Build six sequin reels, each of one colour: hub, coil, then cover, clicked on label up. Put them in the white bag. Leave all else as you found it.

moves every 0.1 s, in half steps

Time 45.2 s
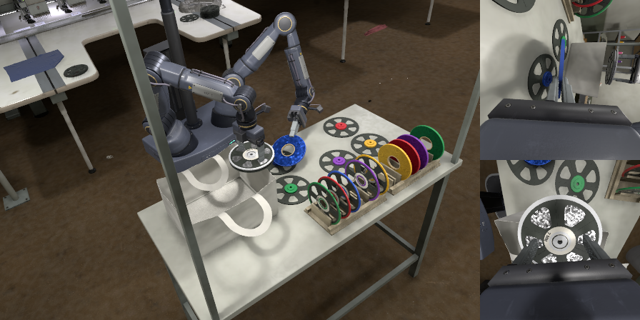C539 R482713513501600500568500427091e410631538 L524746579462540417474409468006e530650655

R431498416498512501500 L432512493499504520500
R439498428498510501500 L461506495498502511500
R458498451500508500500 L484500498499502506500
R475498471
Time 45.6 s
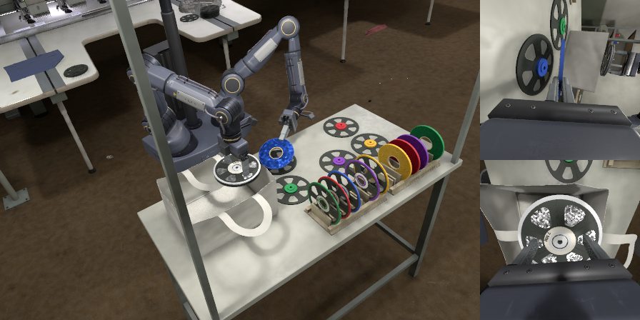C539 R470713498500600500563500422091e404631535 L514747578457536417483407469006e533654654

R489498488500502500500 L498498501
hold
hold
hold
R498512501 L499504503
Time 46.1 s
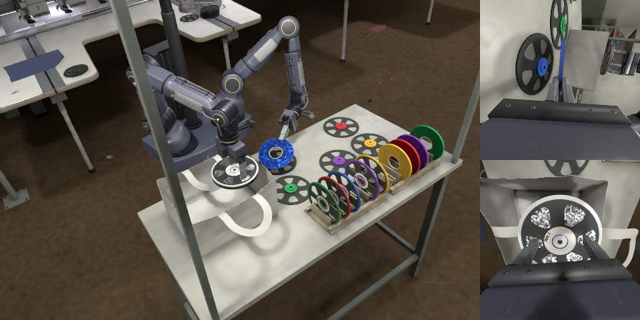C539 R469713497500600500562500421091e404631535 L514747578456536418483407468006e533654654

R498530501 L499512503
R498560501 L501518504
R498586501e529516485 L501520504
R498600501 L499516503
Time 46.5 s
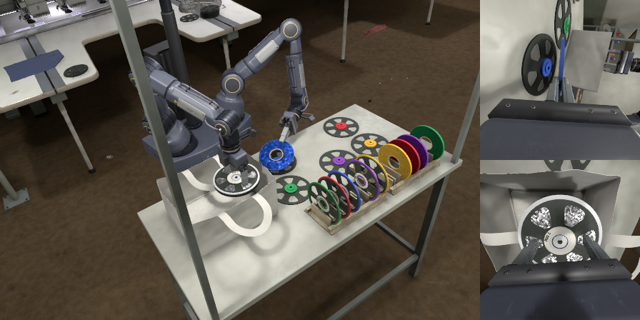C539 R469722497500600500562500421091e407633532 L515750578456536418483407468006e535657654

R497606502 L498512501500500500540
R497608502 L497506499500500500540
R497606499 L497502499500500500540
R498602501 L497500499500500500540
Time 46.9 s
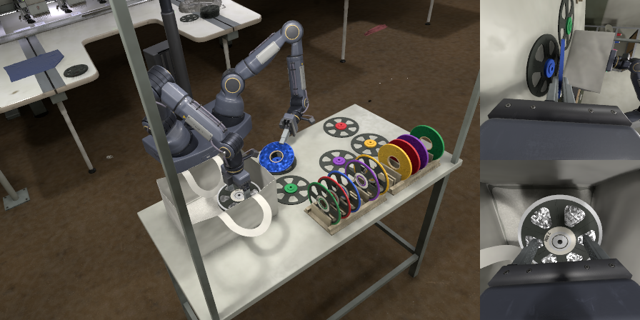C539 R469747497500600500562500422091e415640526 L515753578456536418483407468013e536658654

R497592502 L498498501500500500540
R498570501 L498498501499500498540
R497544499 L498498501499500498540
R497524499 L498498501500500500540
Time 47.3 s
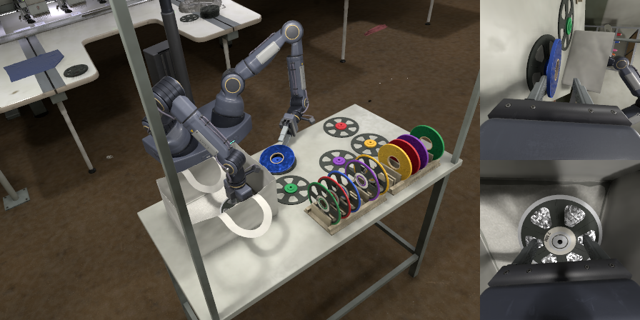C539 R469763497500600500562500422091e421646521 L515753578456536418483407468059e536658654

R498510501500500500512 L498498501500500500533
R498502501
R498500501
hold
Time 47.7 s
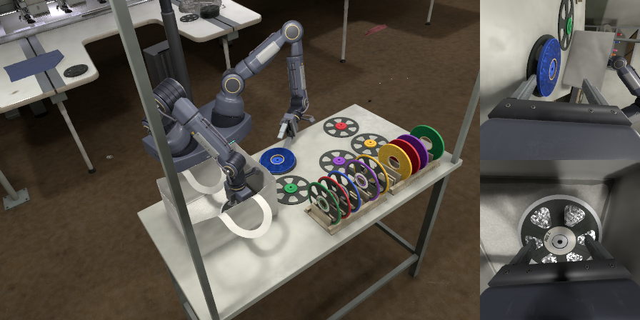C539 R469765497500600500562500422103e422647521 L515753578456536418483407468092e536658654

hold
L499498503
L500496507
R498494501 L506490515e493494514
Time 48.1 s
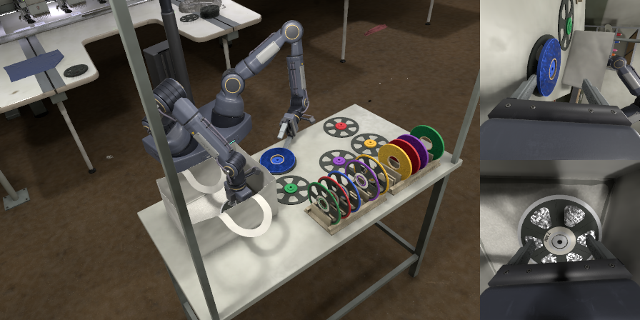C539 R469765497500600500562500422103e422647521 L515753579456536418483407468092e536658654

R498486501 L509482520500500500460
R498466501 L513466520501498497460
R498448501 L517454510502498492460
R497424499 L518450488501496480500
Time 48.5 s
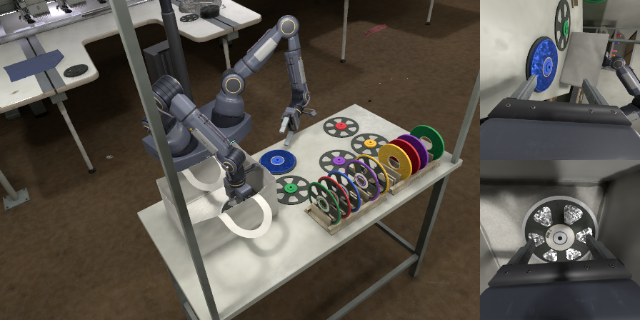C539 R469759497500600500562500421103e419644523 L518747582458537417481407468088e531652657

R497404499 L521456467500496471460
R497394499 L523462448501494466460
R498394501 L525468440501492463467
R498394501 L525470437502492460500
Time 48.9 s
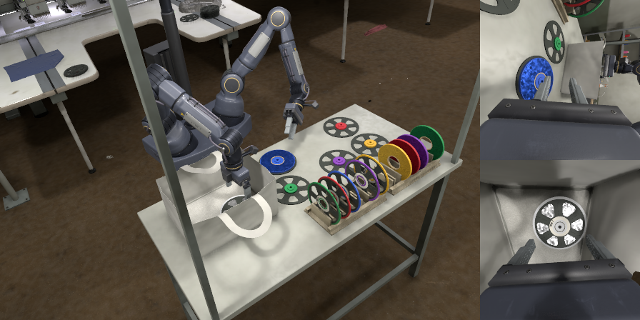C539 R469741497500600500562500422103e411637529 L523740574469545416464413466037e523643655

R498390501 L525468437502492460500
R498402501 L525468440502492460500
R498414501 L528468438502490460500
R498440501 L528470438502490460500
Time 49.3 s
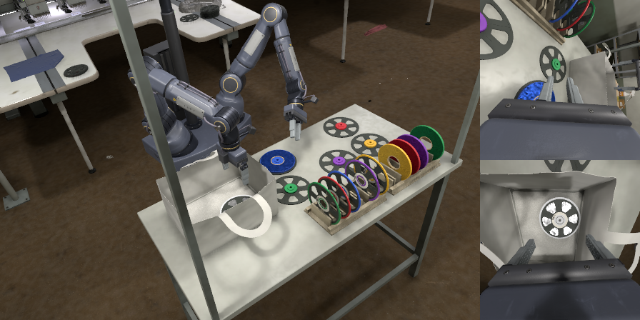C539 R469718497500600500562500421103e405632534 L529733559490553416441429462026e518638652

R498462501 L527472436502492460500
R497484499 L525482440501494463500
L523492441501494466500e496494437
L526502439501492463500
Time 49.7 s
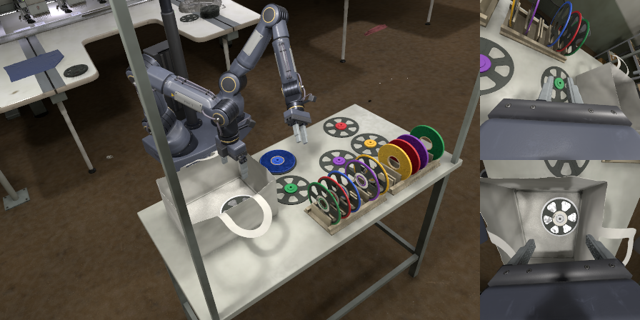C539 R469713497500600500562500421103e404631535 L534729546509554416426447458026e518638645

L527506436502492460500
R498500501 L531510435501490458500
L533510434503490457500
L531508435503490457500
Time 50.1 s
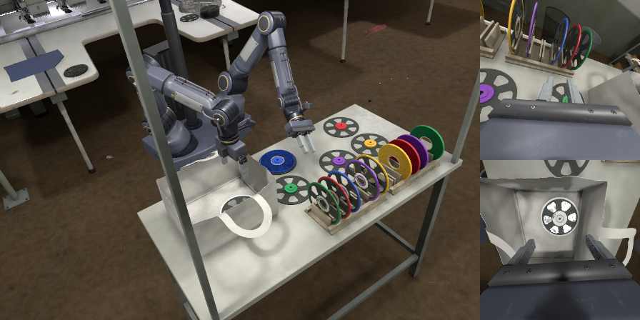C539 R469713497500600500562500421103e404631535 L540731533528550418417470453026e513637622

L530508434501490458500
L528508438500490461500
L527508443501492466500
L520504458501494473500
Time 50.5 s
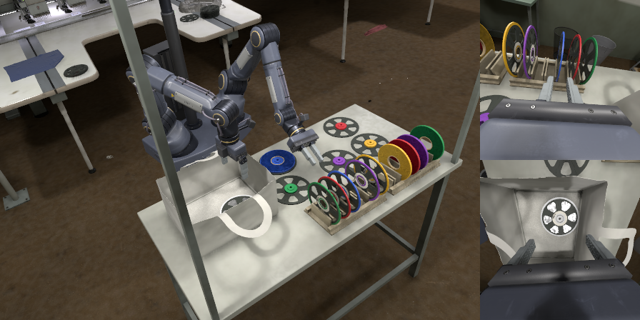C539 R469713497500600500562500421103e404631535 L546733519545541421415494448026e505641601

L512502478500496483500
L503500491
hold
hold
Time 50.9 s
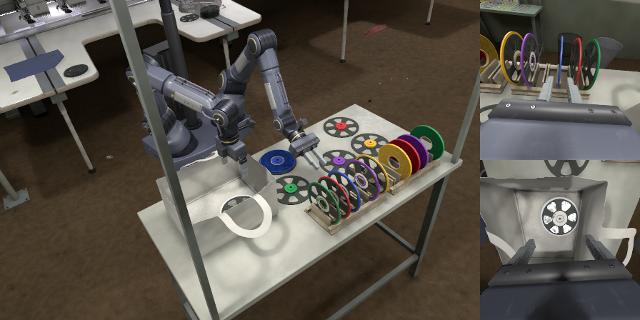C539 R469713497500600500562500421103e404631535 L547734516549538422415500447026e502643596

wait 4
R502498503 L501500502
hold
hold
L499498503
hold
hold
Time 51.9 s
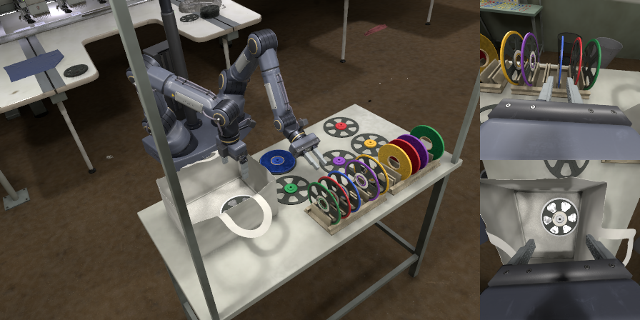C539 R469713497500600500562500421103e404631535 L548734516549538422415500447026e503643596

L504502492
L511508481
L519514468
L522516461
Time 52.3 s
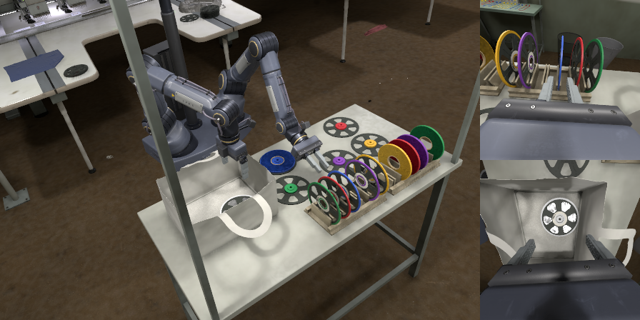C539 R469713497500600500562500421103e404631535 L550736512549538422415500447026e504646594

L521516467
L515514476499500498474
L508504490
L502498496
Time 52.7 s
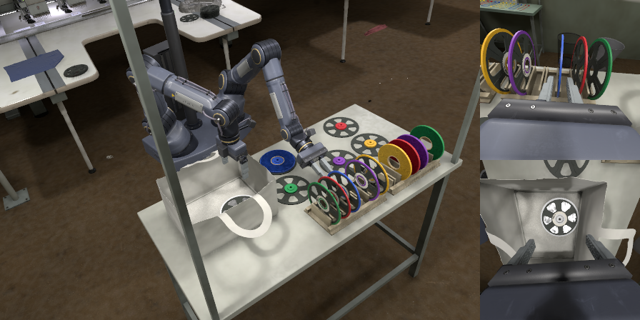C539 R469713497500600500562500421103e404631535 L553739506550537422415500447026e505651590

hold
hold
hold
L498496504
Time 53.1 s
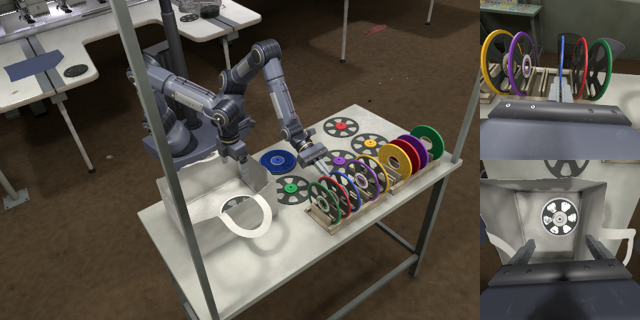C539 R469713497500600500562500421103e404631535 L553739506550537421415500447002e505651590

L498492504
L496482505
L492466513
L484450526
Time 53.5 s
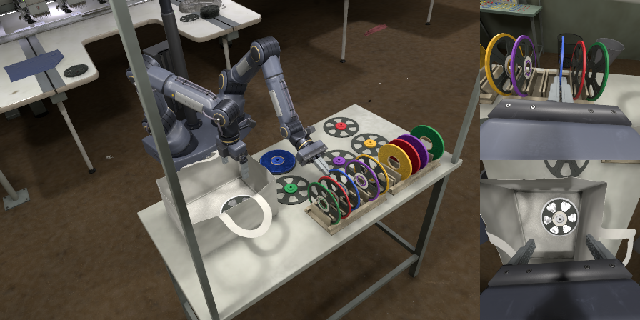C539 R469713497500600500562500421103e404631535 L553735507550537422415500447002e504648592

L473442545499500503500
L464444561499500506500
L458460570497500514500
L459484568497502521500
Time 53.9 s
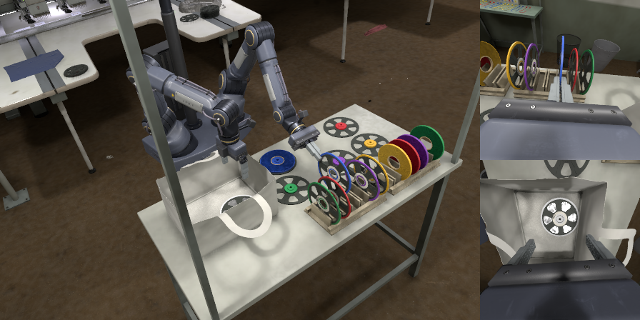C539 R469713497500600500562500421103e404631535 L546725518548539421416496447002e501637604

L464504568494502531500
L466516564493504536500
L466524564492504539500
L467524561492504539500
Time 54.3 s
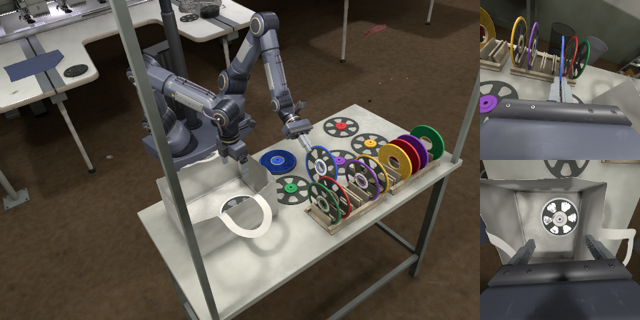C539 R469713497500600500562500421103e404631535 L539727531536546419418474449002e507634619

R498500501 L468524563494504541500
L468522563494504541500
L468522563494504541500
L465522562492504542500e530514559
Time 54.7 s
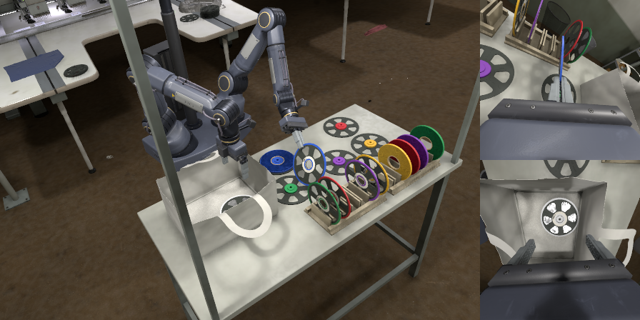C539 R469713497500600500562500421103e404631535 L532732544520550416428449453002e515636634

L465522562492504542500
L465522562492504539500
L466522564492504539500
L467520561494504541500
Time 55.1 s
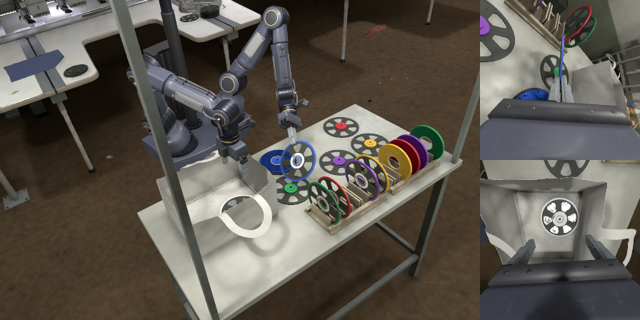C539 R469713497500600500562500421103e404631535 L526737557504549413445429457002e520639645

L467520561494504541500
L467520561494504541500
L465520562494504541500
L465518562492504539500
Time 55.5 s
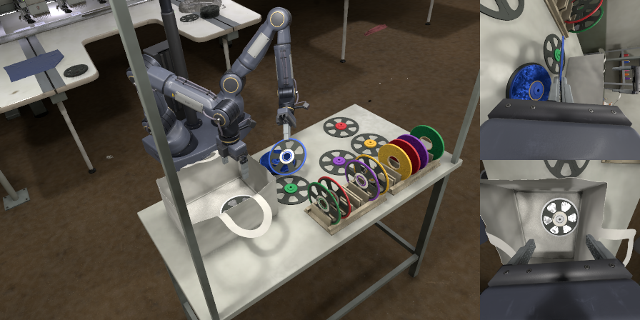C539 R469713497500600500562500421103e404631535 L519741570488544411467414462002e524643652

L467518558491504537500
L471516553494504533500
L478510539495504525500
L487506523498502516500
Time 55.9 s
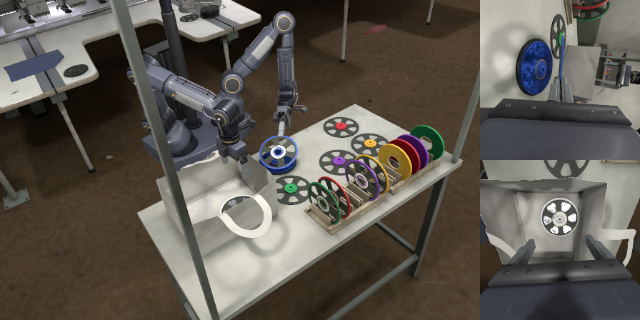C539 R469713497500600500562500421103e404631535 L514745581476535410488407467002e528649656

L492502510
L498500504499500503500
hold
hold
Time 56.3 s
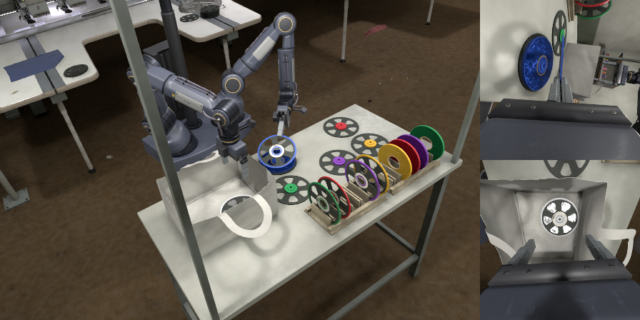C539 R469713497500600500562500421103e404631535 L513745582475534410491406467002e529650657

hold
hold
L497498499
hold
L497498499
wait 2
L497506499
L497514499
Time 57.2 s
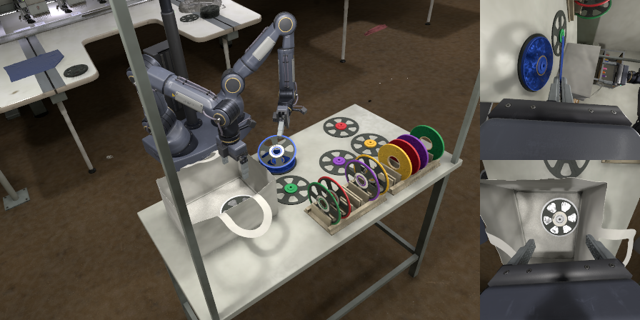C539 R469713497500600500562500421103e404631535 L513746582475534410491406467002e530650656

L497522499
L500524500
L498520501
L498512501500500500540
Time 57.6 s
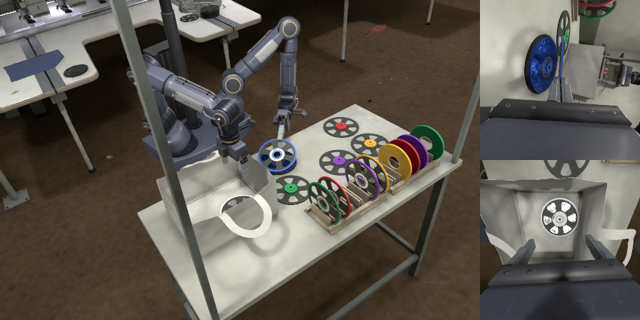C539 R469713497500600500562500421103e404631535 L513750582475534409491406467002e534655656

L497506499500500500540
R498498504500500500460 L497504499501500497540
R502500511500500500460 L497500499499502498540
R509502520500500500460 L498498501500502500540
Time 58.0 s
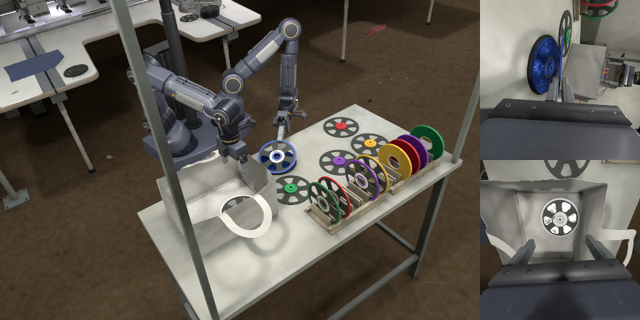C539 R469713498500600500562500421097e404631535 L513751582474534410490406467013e534656656

R522506543500500500460 L498498501500500500540
R535508566500500500469 L498500501500500500540
R545510588 L498498501500500500540
R551512596500502500500 L498498501500500500540
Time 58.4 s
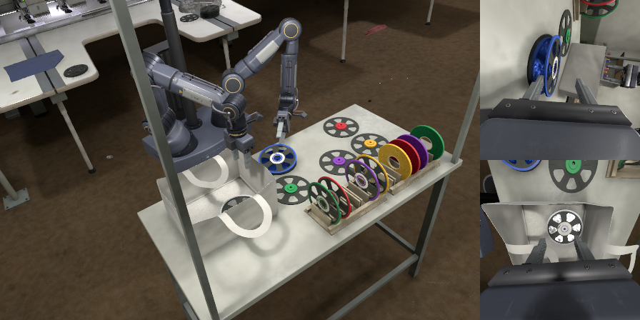C539 R476715510500600500562500421052e408631537 L513751582474534410490406467071e534656656

R553516600 L498498501500500500539
R552518598e543500529
R549528595
R548540588501502497500
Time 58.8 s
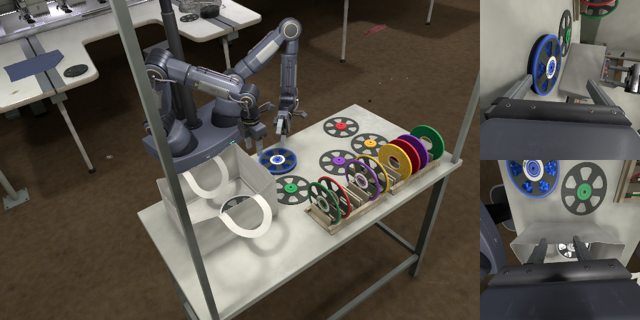C539 R488719530499600500561500421052e416631543 L513751582474534410490406467110e534656656

R543556582
R541566579500502500500
R538570574
R539574575 L498498504
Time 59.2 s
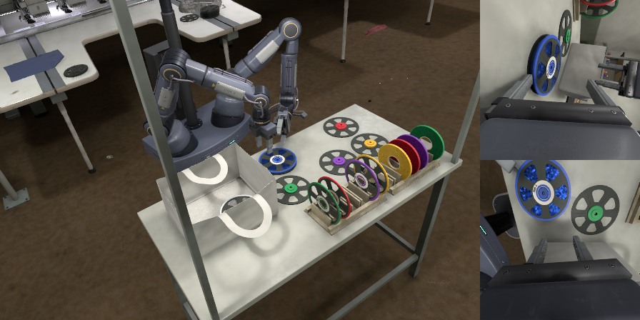C539 R497732546499600499560500420052e429635547 L513751582474534410491406467110e534656656

R538572574502502499500 L501496512
R538570574 L503492519
R535566570 L507476524501500497500
R530556559 L515460526501500494460
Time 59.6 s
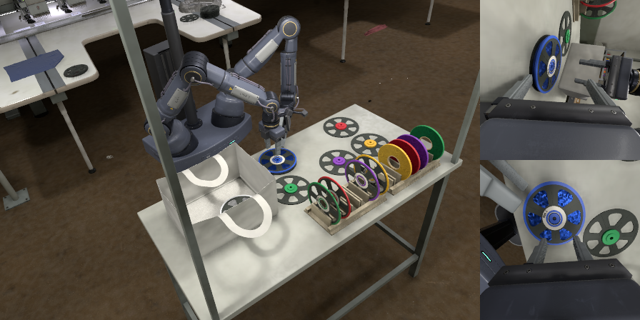C539 R506747561499600500559500419052e443642553 L514750585474534410490406467110e532653657

R521540541 L537452519502498489460
R511524524 L562452509502498482460
R504508509 L585460498504498473500
L600468491505498468500
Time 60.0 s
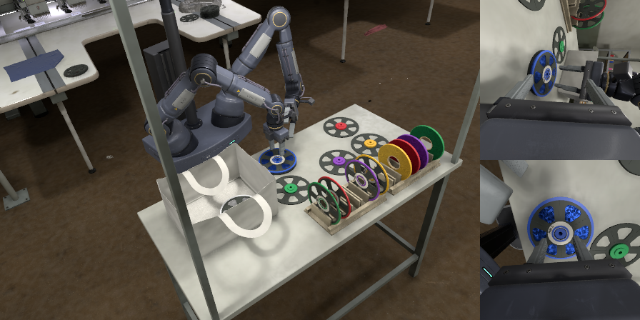C539 R509753567499600500559500419052e449646556 L524741588478538410482408465106e522643658

L612472487506496462460
L614472486506496462460
L614472486506496462460
L614470486506496462460
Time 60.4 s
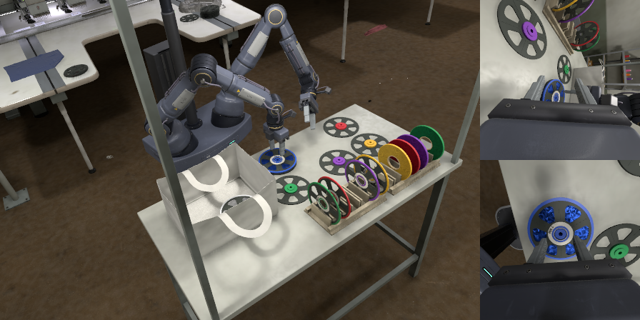C539 R509753567500600500559500419052e449646556 L550735585492546412457418461053e519640656

L613472489506496462473
L610474488506496462500
L615478488506494462500e521516495
L612484487506494462500
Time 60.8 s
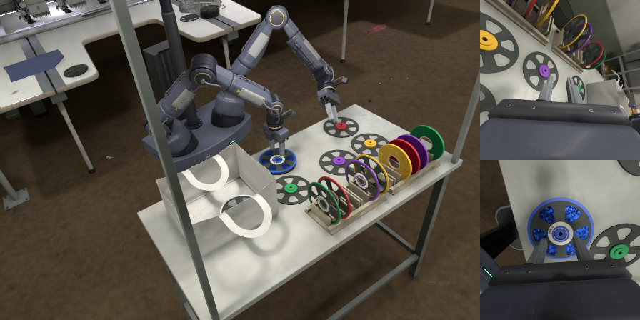C539 R509753567500600500559500419052e449645556 L574730582508550414438435456026e522642654

L610496488506496462500
L612506487506496462500
L614512486506496462500
L615514488506496462500
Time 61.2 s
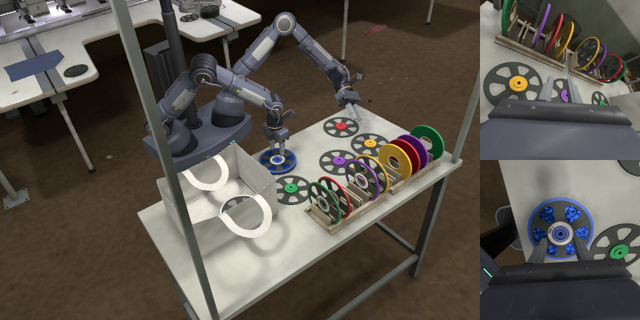C539 R509753567500600500559500419052e449645556 L598730579523549416425455452026e530649651

L615514488506496462500
L613514489506496462500
L612514487506496462500e546574483
L610514488506496462500
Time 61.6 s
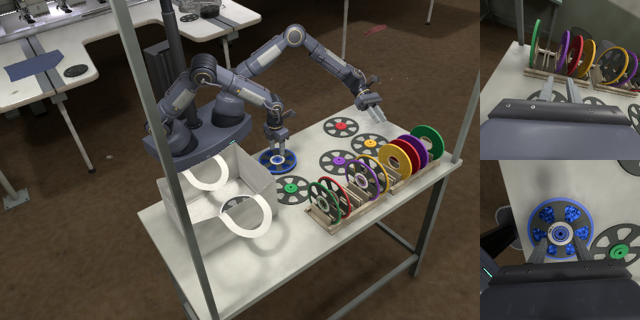C539 R509753567500600500559500419052e448645556 L622733576537545419416478450026e539662646

L605514492505494465500
L590512490504496471500
L563508494504496478500
L535504495503498486500
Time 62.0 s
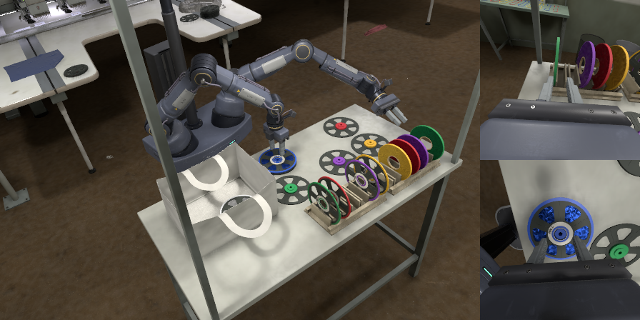C539 R509753567500600500559500420052e448645556 L641736574548539421415498447026e546677641

L513500498
hold
hold
hold
L497498502
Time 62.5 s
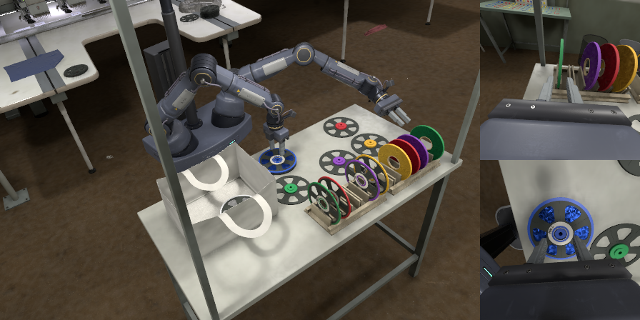C539 R509753567500600500559500419052e448645556 L643736574549538422415500447026e547679640

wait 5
R494498499 L496496501
hold
hold
hold
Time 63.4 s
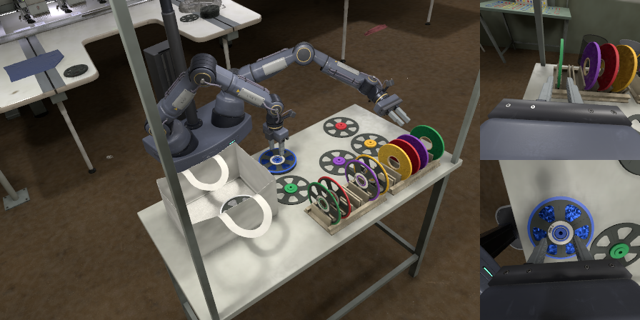C539 R509753567500600500559500419052e448645556 L643736574549538422415500447026e547679640

R497514499499504498500
R496530498
R496544498500506500500
R496548498500506500500
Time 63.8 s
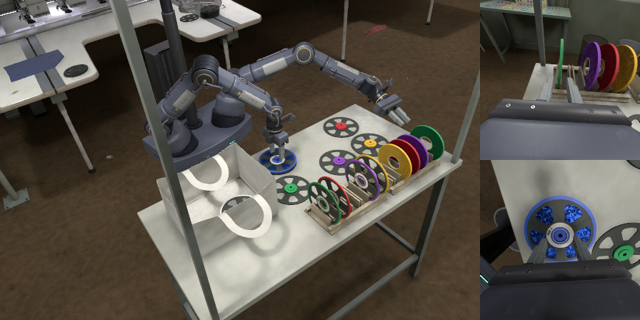C539 R509759566500600500557500418052e451648557 L643736574549538422415500447026e547679640

R496544498500504500500
R496536501
R497526499
R497532499
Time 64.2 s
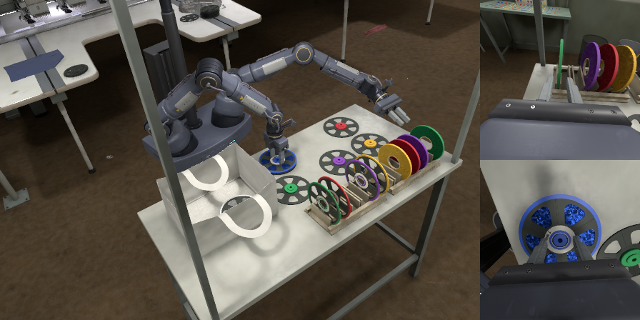C539 R509764566500600500556500417052e453650557 L643736574549538422415500447026e547678640

hold
R497530499
R497514499
R497494499
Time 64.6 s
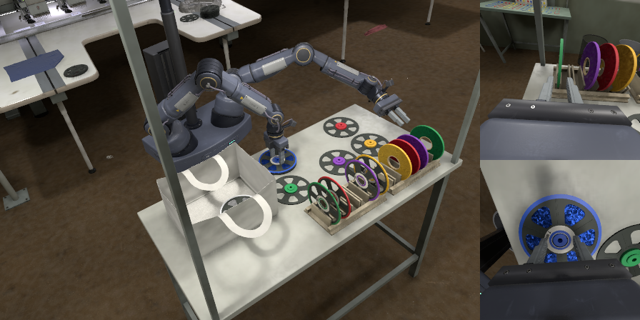C539 R509764566500600500556500417052e453650557 L643736574549538422415500447026e547679640

R497474499
R496460501499500498540
R494466502500500500540
R497480502500500500540
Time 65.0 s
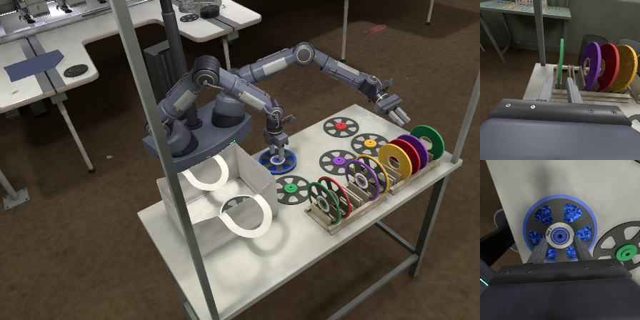C539 R508758566500600499556500417052e450647557 L643736574549538422415500447026e547679640

R499492498502500499540
R497496499502500499540
R497498499500500500537
hold
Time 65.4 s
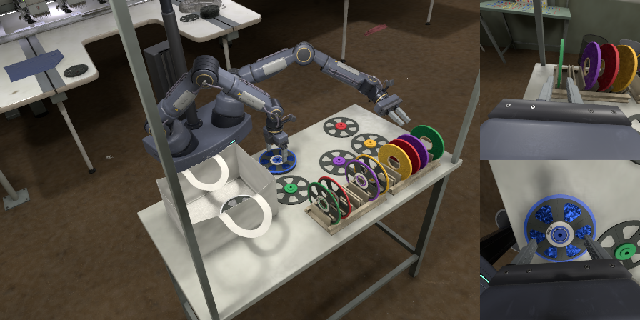C539 R508758566500600500556500417095e450647556 L643736574549538422415500447026e547679640

hold
hold
R498510501 L502502489
R498522501 L510506479
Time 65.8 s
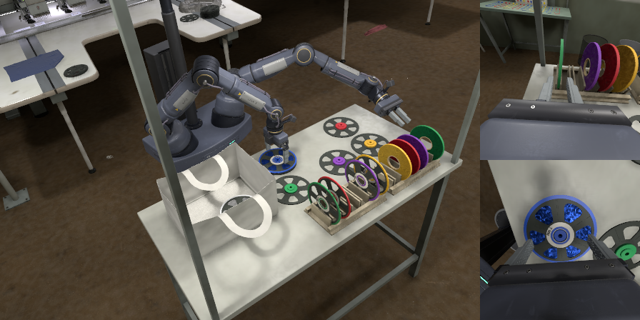C539 R508759566500600500556500417110e450647556 L644736572549538421415500447026e547679640

R500530500 L519514463
R500528500 L524516460499498498500
R498522501 L519518463
R498512501500500500476 L512512475500498500481
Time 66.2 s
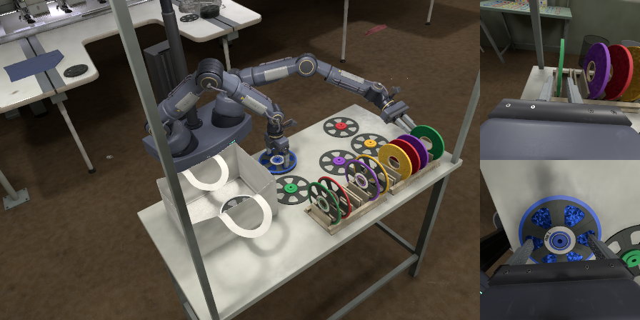C539 R509764566500600500556500417110e453650557 L648740565550537422416500446026e549688632

R497506502 L504502488502500499500
R498502501 L499496496
hold
R497500499
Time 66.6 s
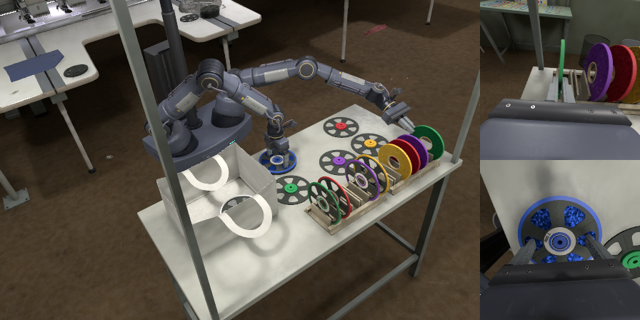C539 R509765567500600500556500417094e454651557 L649741564550538422416501446007e549691630

hold
hold
L496492501500500500497
L495482503
